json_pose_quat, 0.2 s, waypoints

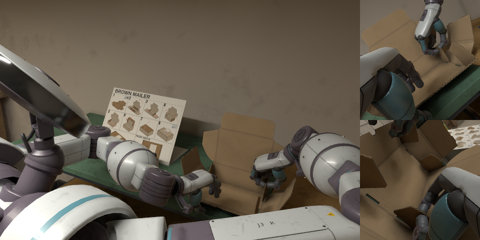R 827 -271 894, 28 3 -96, -9 100 1, 0, tips 24 46 132, 28 65 135, 9 56 79. L 625 -147 891, 48 -7 -88, -87 13 -48, 50, tips 21 -23 153, 30 -93 154, 6 -94 154. Base. Camera -108 -528 1470, 77 53 -34, 58 -82 3
{"right": {"position": [0.827, -0.271, 0.894], "rotation": [0.141, -0.045, 0.989, 0.009], "gripper": 0.000, "thumb": [0.024, 0.046, 0.132], "index": [0.028, 0.065, 0.135], "middle": [0.009, 0.056, 0.079]}, "left": {"position": [0.625, -0.147, 0.891], "rotation": [0.162, -0.631, 0.735, -0.189], "gripper": 0.050, "thumb": [0.021, -0.023, 0.153], "index": [0.030, -0.093, 0.154], "middle": [0.006, -0.094, 0.154]}, "base": [0.000, 0.000, 0.000]}

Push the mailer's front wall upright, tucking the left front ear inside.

{"right": {"position": [0.828, -0.272, 0.891], "rotation": [0.141, -0.045, 0.989, 0.008], "gripper": 0.001, "thumb": [0.025, 0.056, 0.128], "index": [0.030, 0.054, 0.129], "middle": [0.009, 0.055, 0.079]}, "left": {"position": [0.631, -0.130, 0.871], "rotation": [0.167, -0.635, 0.731, -0.184], "gripper": 0.051, "thumb": [0.021, -0.022, 0.153], "index": [0.030, -0.094, 0.154]}, "base": [0.000, 0.000, 0.001]}
